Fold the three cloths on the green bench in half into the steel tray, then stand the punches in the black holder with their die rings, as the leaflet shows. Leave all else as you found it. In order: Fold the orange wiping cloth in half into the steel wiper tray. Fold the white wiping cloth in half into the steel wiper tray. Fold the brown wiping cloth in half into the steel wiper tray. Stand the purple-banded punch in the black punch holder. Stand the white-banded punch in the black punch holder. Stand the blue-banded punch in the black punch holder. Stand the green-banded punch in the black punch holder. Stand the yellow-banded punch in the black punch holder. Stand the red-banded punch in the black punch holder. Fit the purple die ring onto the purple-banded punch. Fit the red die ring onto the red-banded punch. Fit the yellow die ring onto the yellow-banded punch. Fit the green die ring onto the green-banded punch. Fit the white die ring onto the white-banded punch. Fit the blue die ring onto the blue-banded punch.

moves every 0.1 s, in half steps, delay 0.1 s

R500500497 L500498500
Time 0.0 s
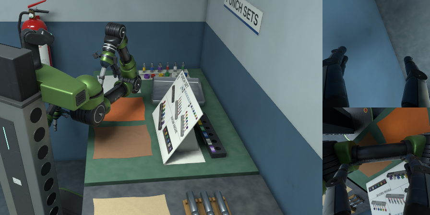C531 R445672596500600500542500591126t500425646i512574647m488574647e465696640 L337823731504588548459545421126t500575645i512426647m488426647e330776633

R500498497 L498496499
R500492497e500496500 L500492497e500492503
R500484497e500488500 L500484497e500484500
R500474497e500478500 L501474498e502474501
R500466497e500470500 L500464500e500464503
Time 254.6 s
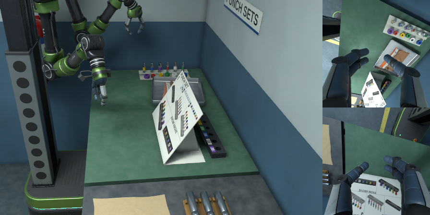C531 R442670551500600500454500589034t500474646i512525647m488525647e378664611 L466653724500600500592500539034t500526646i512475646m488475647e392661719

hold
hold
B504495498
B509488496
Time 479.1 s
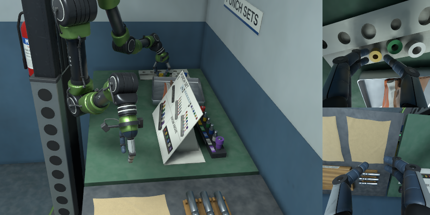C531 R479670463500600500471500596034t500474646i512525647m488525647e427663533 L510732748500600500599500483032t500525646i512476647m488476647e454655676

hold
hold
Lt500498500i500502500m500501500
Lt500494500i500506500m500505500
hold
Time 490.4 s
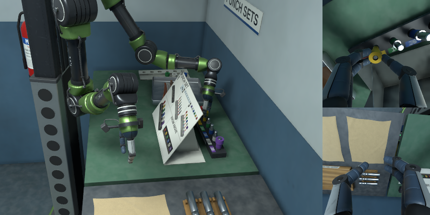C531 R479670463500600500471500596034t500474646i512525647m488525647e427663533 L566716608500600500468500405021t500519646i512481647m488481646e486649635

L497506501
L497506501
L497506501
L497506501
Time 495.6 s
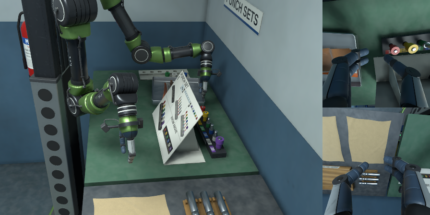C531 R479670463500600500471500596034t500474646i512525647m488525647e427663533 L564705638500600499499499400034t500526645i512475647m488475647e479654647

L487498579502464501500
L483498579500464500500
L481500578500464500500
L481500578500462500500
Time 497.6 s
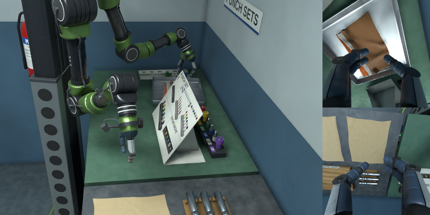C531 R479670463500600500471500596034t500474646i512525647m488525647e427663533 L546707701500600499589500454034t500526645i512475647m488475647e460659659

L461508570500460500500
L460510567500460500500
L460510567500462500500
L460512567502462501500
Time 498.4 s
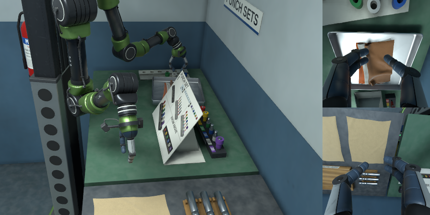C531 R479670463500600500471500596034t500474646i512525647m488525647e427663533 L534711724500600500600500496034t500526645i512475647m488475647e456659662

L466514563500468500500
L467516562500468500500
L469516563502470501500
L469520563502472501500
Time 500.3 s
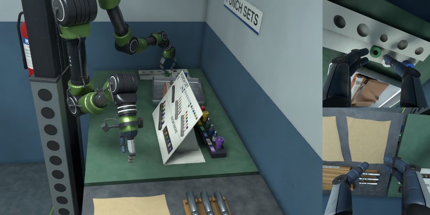C531 R479670463500600500471500596034t500474646i512525647m488525647e427663533 L520725754500600500592500539034t500526645i512475647m488475647e458655675

L498510499
L498512499
L498514499501500498500
L498514499
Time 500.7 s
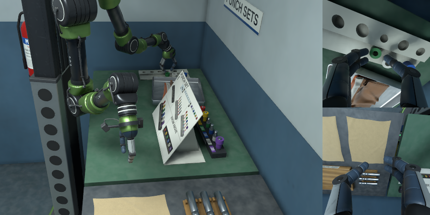C531 R479670463500600500471500596034t500474646i512525647m488525647e427663533 L520727754500600500592500539034t500526645i512475647m488475647e459654675

L498514499
L499512497
L499514497
L499514497
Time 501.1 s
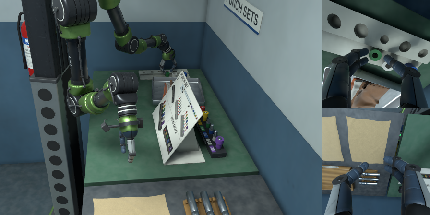C531 R479670463500600500471500596034t500474646i512525647m488525647e427663533 L520729754500600500592500539034t500526645i512475647m488475647e459654676

L496514498
L496512498
hold
L498502499
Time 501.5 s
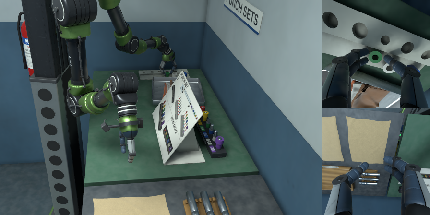C531 R479670463500600500471500596034t500474646i512525647m488525647e427663533 L520732754500600500592500539034t500526645i512475647m488475647e459654676

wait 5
L497498496
hold
hold
L499498497
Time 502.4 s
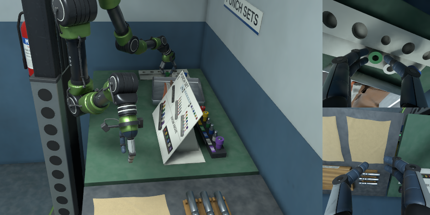C531 R479670463500600500471500596034t500474646i512525647m488525647e427663533 L520732754500600500592500539034t500526645i512475647m488475647e459654676

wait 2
Lt500496500i500505500m500505500
hold
Lt500496500i500505500m500505500
Lt500496500i500506500m500505500
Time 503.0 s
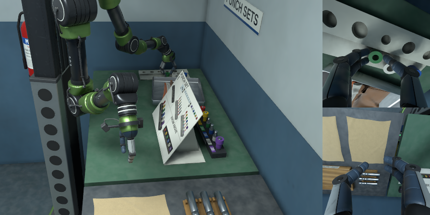C531 R479670463500600500471500596034t500474646i512525647m488525647e427663533 L520733753500600500592500539028t500523645i512478647m488478647e459654676

Lt500501500i500501500m500505500
Lt500499499i500502499m500501499
Lt500493498i500505498m500504498
Lt500490497i500507498m500505498
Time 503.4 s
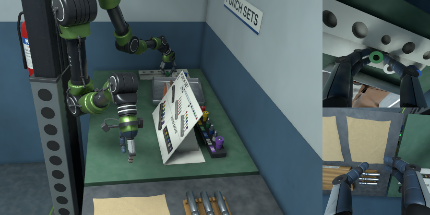C531 R479670463500600500471500596034t500474646i512525647m488525647e427663533 L520732753500600500592500539026t500523645i512480647m488481647e459654676

hold
Li500507498
hold
Lm500506498
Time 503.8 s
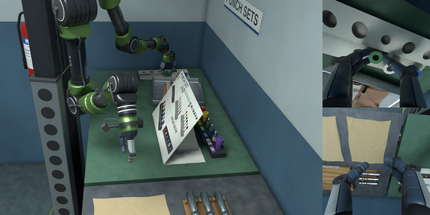C531 R479670463500600500471500596034t500474646i512525647m488525647e427663533 L520733753500600500592500539023t500521645i512480647m488481646e459654676

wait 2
L498490499
L498484499
L498476499
L498470499
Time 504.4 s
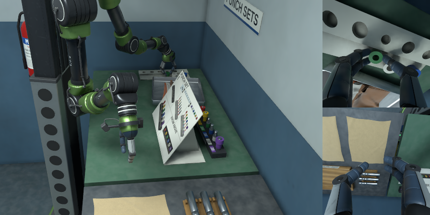C531 R479670463500600500471500596034t500474646i512525647m488525647e427663533 L520732753500600500592500539023t500521645i512480647m488481646e459654676

L498466499
L498466499t500491497i500508497
L498468499t500490497i500509497m500507498
L498474499t500489497i500510497m500508498
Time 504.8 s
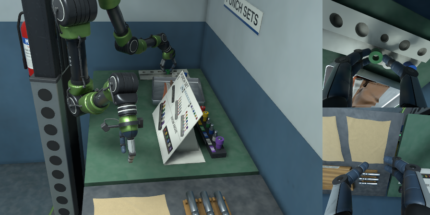C531 R479670463500600500471500596034t500474646i512525647m488525647e427663533 L520727753500600500592499539023t500521645i512480647m488481646e458655675

L498482499
Lm500509497
hold
L498496499
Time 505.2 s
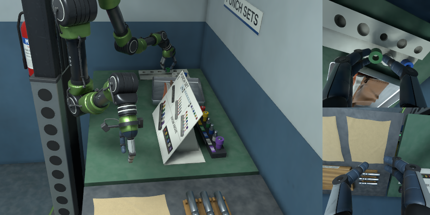C531 R479670463500600500471500596034t500474646i512525647m488525647e427663533 L520724753500600500592500539023t500521645i512480647m488481646e458655674

hold
L498496499
hold
L499494497
L501482489500502500500
L504470479499506502500
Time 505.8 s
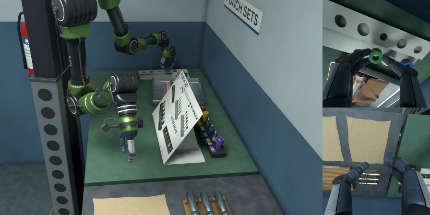C531 R479670463500600500471500596034t500474646i512525647m488525647e427663533 L520724753500600500592500539023t500521645i512480647m488481646e458655674

L508460470499510502500
L512456463499512502500
L515458461500516500500
L516464459500518500500
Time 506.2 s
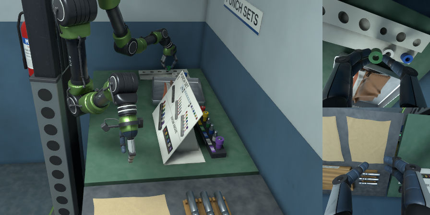C531 R479670463500600500471500596034t500474646i512525647m488525647e427663533 L522719750499600500594501535023t500521645i512480647m488481646e457656672

L520470456498522499500
L523474454498526499500
L525474450500528500500
L526476448500530500500
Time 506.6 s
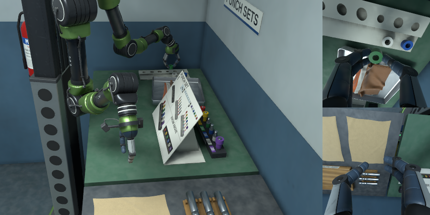C531 R479670463500600500471500596034t500474646i512525647m488525647e427663533 L525714743500600500597500524023t500521645i512480647m488481646e457657669

L530476445500530500500
L531478444498532499500
L533480443498532499500
L534482441498534499500
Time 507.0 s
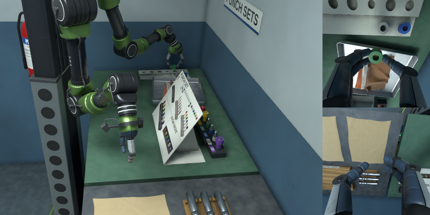C531 R479670463500600500471500596034t500474646i512525647m488525647e427663533 L530710734499600500600501508023t500521645i512480647m488481646e458658666

L535484439500536500500
L534484437500536500500
L533486434500536500500
L533486434500538500500
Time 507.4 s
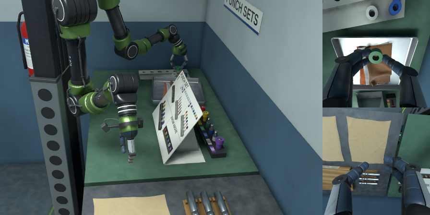C531 R479670463500600500471500596034t500474646i512525647m488525647e427663533 L536708725499600500599501488023t500521645i512480647m488481646e459658665

L535486435498538499500
L536486433498540499500
L536486433498540499500
L535488430500540500500
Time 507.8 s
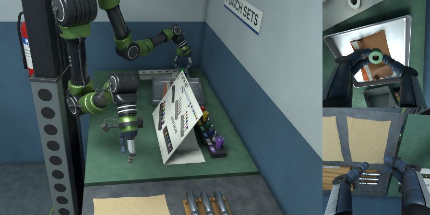C531 R479670463500600500471500596034t500474646i512525647m488525647e427663533 L542706714499600500594501467023t500521645i512480647m488481646e461658663

L536488429500540500500
L534488428500540500500
L534490428498542499500
L533490425498542499500
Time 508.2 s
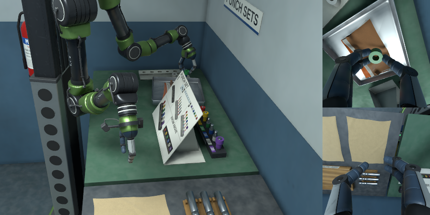C531 R479670463500600500471500596034t500474646i512525647m488525647e427663533 L548704703499600501585501447023t500521645i512480647m488481646e464657661

L533492425498542499500
L531492424500542500500
L531494421500542500500
L527496420500542500500
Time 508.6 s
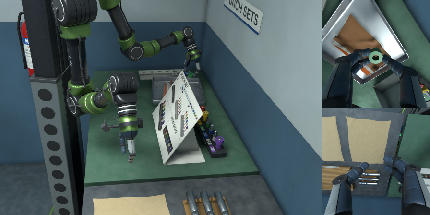C531 R479670463500600500471500596034t500474646i512525647m488525647e427663533 L554703691500600501570501428023t500521645i512480647m488481646e467657660

L526498417498542499500
L524498416498542499500
L522498415498542499500
L519498413500542500500
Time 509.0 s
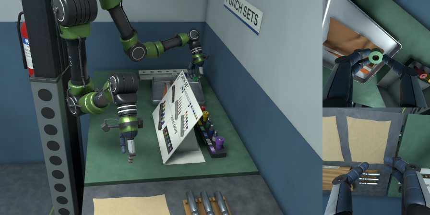C531 R479670463500600500471500596034t500474646i512525647m488525647e427663533 L558703678500600501551501414023t500521645i512480647m488481646e471656657

L517498412500542500500
L516498410500542500500
L514496409498542499500
L514498409497540501500
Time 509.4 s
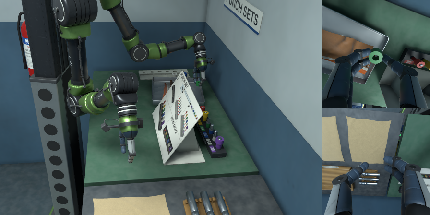C531 R479670463500600500471500596034t500474646i512525647m488525647e427663533 L562703664500600501529501404023t500521645i512480647m488481646e475655654

L513498408497536501500
L512498405500530500500
L508498399500522500500
L508498394500516500500
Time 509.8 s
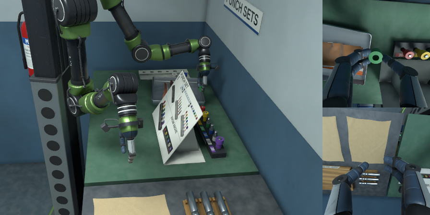C531 R479670463500600500471500596034t500474646i512525647m488525647e427663533 L564703648500600500509500400023t500521645i512480647m488481646e478654650

L506500394498512499500
L505500393498510499500
L503502396498508499500
L502502403500510500500
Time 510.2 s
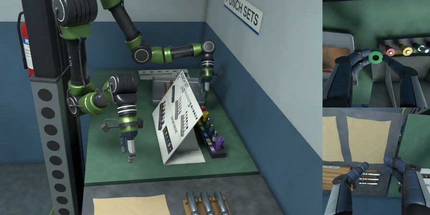C531 R479670463500600500471500596034t500474646i512525647m488525647e427663533 L566704631500600501500501400023t500521645i512480647m488481646e480653644

L500502411500512500500
L499502421500516500500
L499502430498522499500
L501502440498526499500
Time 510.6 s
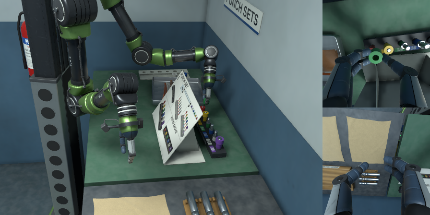C531 R479670463500600500471500596034t500474646i512525647m488525647e427663533 L567704616499600501494501400023t500521645i512480647m488481646e482652639

L501502445498528499500
L500504451500528500500
L499504453500526500500
L500504455500526500500
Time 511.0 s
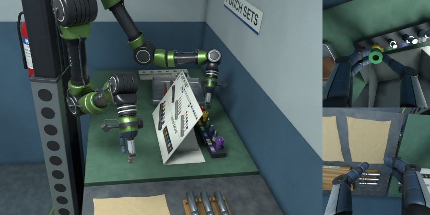C531 R479670463500600500471500596034t500474646i512525647m488525647e427663533 L567705607500600501479501402023t500521645i512480647m488481646e485650635

L500508455498522499500
L502510456498520499500
L501516453498516499500
L504520457500512500500
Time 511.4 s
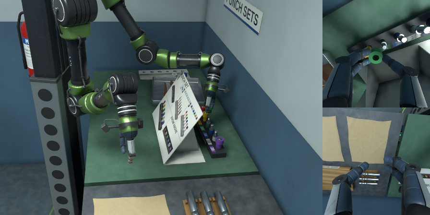C531 R479670463500600500471500596034t500474646i512525647m488525647e427663533 L567707599500600500466500406023t500521645i512480647m488481646e488648632

L502516470
hold
hold
hold
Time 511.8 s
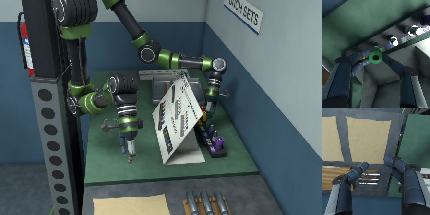C531 R479670463500600500471500596034t500474646i512525647m488525647e427663533 L568710593500600501461500408023t500521645i512480647m488481646e491646629

L497498501
hold
hold
hold
L498498504
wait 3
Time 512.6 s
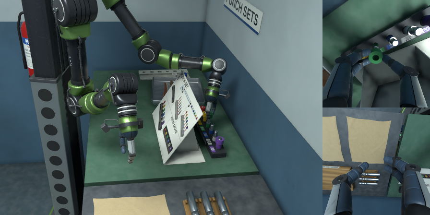C531 R479670463500600500471500596034t500474646i512525647m488525647e427663533 L568710593500600501461500408023t500521645i512480647m488481646e491646629

hold
L497500501
L497502501
L497504501
L498506504
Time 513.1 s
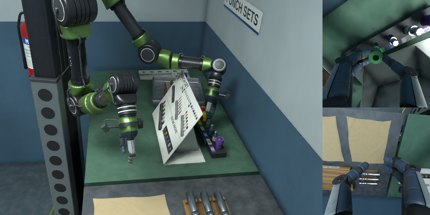C531 R479670463500600500471500596034t500474646i512525647m488525647e427663533 L568710593500600500461500408023t500521645i512480647m488481646e491646629

L498506504
L498506504
L497506501
L497506501
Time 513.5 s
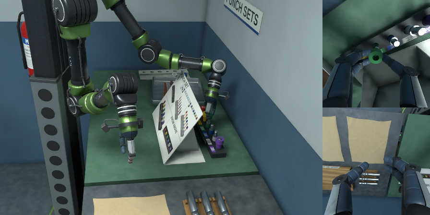C531 R479670463500600500471500596034t500474646i512525647m488525647e427663533 L568711594500600500461500408023t500521645i512480647m488481646e491645629

L497506501
L497506501
L499506502
L499506502
